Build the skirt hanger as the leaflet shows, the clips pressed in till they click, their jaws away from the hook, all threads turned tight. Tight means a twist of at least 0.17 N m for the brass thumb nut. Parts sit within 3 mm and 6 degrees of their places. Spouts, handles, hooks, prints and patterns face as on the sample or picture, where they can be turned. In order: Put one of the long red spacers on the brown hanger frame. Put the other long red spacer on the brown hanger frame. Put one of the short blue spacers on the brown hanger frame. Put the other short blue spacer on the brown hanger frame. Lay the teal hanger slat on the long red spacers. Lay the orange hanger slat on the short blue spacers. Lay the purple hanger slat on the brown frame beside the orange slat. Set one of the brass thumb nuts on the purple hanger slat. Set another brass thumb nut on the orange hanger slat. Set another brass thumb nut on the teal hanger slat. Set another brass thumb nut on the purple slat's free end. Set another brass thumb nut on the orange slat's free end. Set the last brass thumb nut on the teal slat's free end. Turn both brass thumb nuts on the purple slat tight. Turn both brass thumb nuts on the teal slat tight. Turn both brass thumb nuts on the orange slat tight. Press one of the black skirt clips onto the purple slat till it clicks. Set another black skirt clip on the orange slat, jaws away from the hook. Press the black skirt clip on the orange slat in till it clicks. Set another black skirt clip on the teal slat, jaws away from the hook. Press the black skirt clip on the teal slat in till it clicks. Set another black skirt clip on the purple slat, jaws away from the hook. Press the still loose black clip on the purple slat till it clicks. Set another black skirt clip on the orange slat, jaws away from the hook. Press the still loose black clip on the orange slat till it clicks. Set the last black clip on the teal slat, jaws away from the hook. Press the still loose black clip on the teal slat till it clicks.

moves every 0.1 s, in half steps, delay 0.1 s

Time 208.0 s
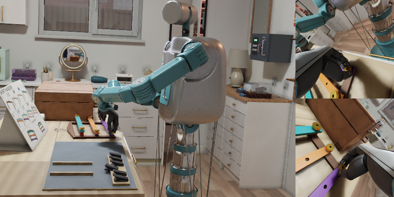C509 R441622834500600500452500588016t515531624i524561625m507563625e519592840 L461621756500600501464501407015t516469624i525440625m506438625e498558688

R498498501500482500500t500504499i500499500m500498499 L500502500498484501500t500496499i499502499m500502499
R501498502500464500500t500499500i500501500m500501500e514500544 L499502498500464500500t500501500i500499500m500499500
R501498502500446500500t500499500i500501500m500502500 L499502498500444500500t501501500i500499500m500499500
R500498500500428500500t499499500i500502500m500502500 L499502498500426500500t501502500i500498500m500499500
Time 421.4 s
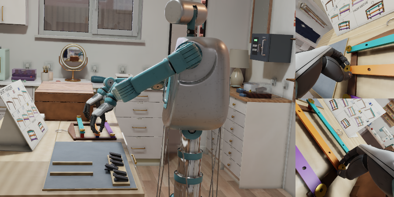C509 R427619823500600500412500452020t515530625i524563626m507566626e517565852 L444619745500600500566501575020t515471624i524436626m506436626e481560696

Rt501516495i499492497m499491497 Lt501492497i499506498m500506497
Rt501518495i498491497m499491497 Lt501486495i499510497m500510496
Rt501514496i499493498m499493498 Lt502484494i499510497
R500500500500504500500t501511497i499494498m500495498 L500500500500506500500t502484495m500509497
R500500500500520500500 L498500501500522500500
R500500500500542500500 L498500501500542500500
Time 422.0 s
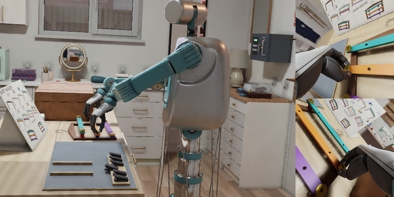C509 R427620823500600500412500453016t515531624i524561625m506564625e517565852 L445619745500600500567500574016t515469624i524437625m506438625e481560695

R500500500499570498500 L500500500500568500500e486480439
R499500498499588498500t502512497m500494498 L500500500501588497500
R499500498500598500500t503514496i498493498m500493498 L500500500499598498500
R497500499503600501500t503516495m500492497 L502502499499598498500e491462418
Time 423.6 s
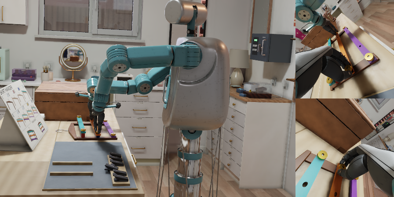C509 R427620823500600500502500600016t516532624i524561625m506564625e498566812 L445619745500600501532501405016t516469624i524437625m507439625e471525671

R499500498t501511497
R499500498500498500500t501508498i499495499m500495499 Lt499488496i499507498m500505498
R499500498500494500500t500503499i500498499m500498499 L502504499500494500500t500496499i500502499m500502499
R500500500500486500500t500499500i500501500m500501500 L503504501500486500500t500501500i500499500m500499500
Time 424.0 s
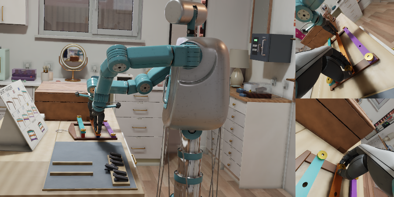C509 R427620823500600500502500600017t516531624i524562626m506565625e498566812 L445619745500600500533500405016t516469624i524437625m507438625e471525671

R500500500500468500500t500499500i500501500 L503502501500468500500t500501500i500498500m500499500
R500498500500450500500t500498500i500502500m500502500 L501502502498450501500t500502500i500498500m500498500
R500498500500430500500t500498500i500503500m500502500 L498500501498426501500t501502500i500497500m500498500
R501498502500414500500t500494500i500507500m500505500e557530577 L496496501501406502500t501505500i500494500m500493500
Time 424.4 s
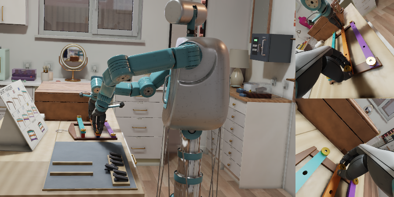C509 R427619823500600500481500598020t516530624i524563626m506566625e503571817 L445619745501600500551499414020t516471624i524436625m507436625e474534665

R503500501500404500500t500494500i500508500m500505500 L494496502501394504500t500505500i499492500m500492499
R503500501499400498500t500495500m500503500 L497496503501394504500t499504500m500494500e511558545
R503500501499400498500 L499498503501394504500i500498500m500498500
R501500502498400501500i499500500 L497498503501396504500e505544577
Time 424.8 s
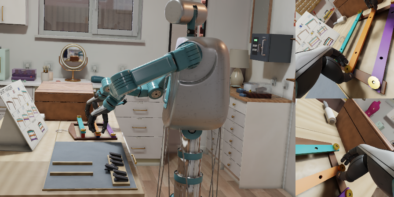C509 R427619823501600501419500558033t516524624i524571626m506572625e514576833 L445619745501600500597499475034t516476624i524428625m507428625e478549667

R501502502498402501500 L499500503501414502500
R501502502498404501500 L501500502501436502500t500501500
R499500503498420501500 L500502500498462501500
R497500503498440501500
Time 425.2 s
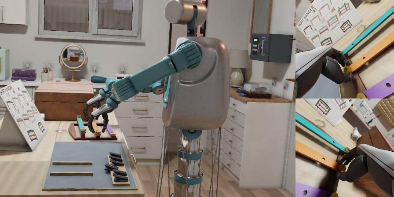C509 R427620823500600501400500493033t516523624i523571626m506571625e520571848 L445619746500600501596500529034t515477624i524428625m507428625e480557680

R497500503498466501500
hold
R500500500
hold
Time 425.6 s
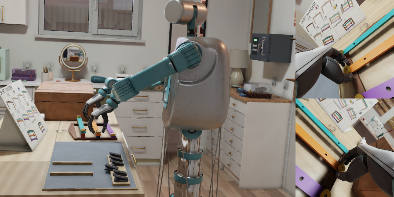C509 R427620823499600500404499472033t516523624i523571626m506571625e519567851 L445619745500600500595500532034t515478624i524428625m507428625e480558683

hold
hold
hold
R502500499
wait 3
Rt500504501i500494500m500495500 Lt500496500i500504500m500505500
Rt500510501m500489500 Lt500491500i500510500m500510500
Rt499510500i500494500m500495500 Lt500492500i500508500m500508500
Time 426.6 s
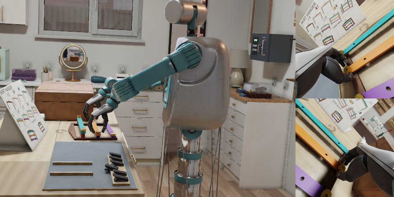C509 R427620823499600500404500473029t516525625i523568626m506569626e519567851 L445619746500600500595500532030t516476624i524430625m507431625e480558683

Rt499506500i500494500m500494500 Lt500496500i499501500m500501500
Rt500503498i500497499m500498499 L500500500t501491497i499501499m499501498
R500502500t501510496i500495498m500494497 Lt501485495i499504498m499504497
Rt502517494i499493497m499491496 Lt501485495m499506497
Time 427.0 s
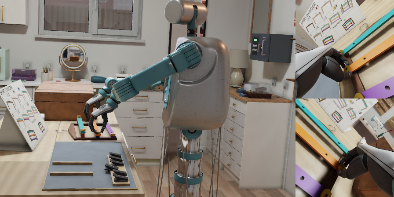C509 R427620823499600500404499473018t515530625i524563625m507564626e519567851 L445619746500600500595500532019t516469624i523435625m506435624e480558683

Rt501518494 Lt501486496i499507498m500508498
R500498500499508498500 L500498500500508500500t501492498i499505499m500505499
R500498500499526498500m500491496 L500498500500528500500
R499500498500552500500t501516495 L500500500500556500500i499504499e491474452
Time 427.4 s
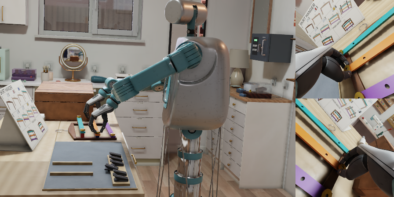C509 R427620823500600500403500477016t516532624i524562625m506564625e519567851 L445619746500600500596500528017t516468623i524436625m506436624e480557682

R499500498500580500500 L499500498500584500500t500491498i499505499m500505499
R499500498500598500500 L501500497501604497500t499490498
R499500498500606500500e473530429 L501502497499612498500t499488496i500506498m500506498e494446427
R499498498502606499500 L501502497499610498500t500486495i499507498
